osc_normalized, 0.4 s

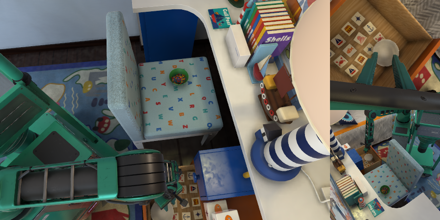R 692 231 402, 22 -24 -95, -21 -96 19, 36. Camera 668 239 1544, -25 31 -92, 79 62 -1

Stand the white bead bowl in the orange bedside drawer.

[0.006, -0.014, 0.121, 0.000, 0.000, 0.000, 0.44]
